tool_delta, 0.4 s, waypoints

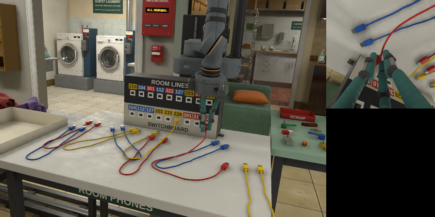R 167 326 983, 2 98 17, -50 16 -85, 18. Base. Camera 396, 1 26 97, 100 -5 0

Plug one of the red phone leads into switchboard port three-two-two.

R494485506501500500491 B500500500
